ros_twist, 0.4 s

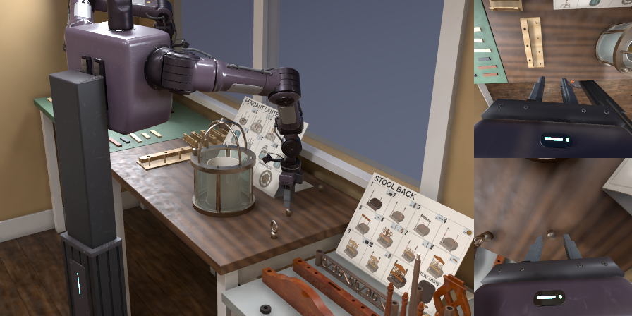R 522 -262 55, 0 0 -100, 92 38 0, 42. L 496 328 367, 0 0 -100, -37 -93 0, 32. Base. Camera -988 -1392 990, 68 62 -38, 67 -74 0

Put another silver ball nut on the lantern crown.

right_twist: {linear: {x: -0.005, y: -0.006, z: -0.082}, angular: {x: 0.00, y: 0.00, z: 0.00}}
right_gripper: {position: 0.042}
left_twist: {linear: {x: 0.000, y: 0.000, z: 0.000}, angular: {x: 0.00, y: 0.00, z: 0.00}}
left_gripper: {position: 0.032}
cmd_vel: {linear: {x: 0.000, y: 0.000}, angular: {z: 0.000}}
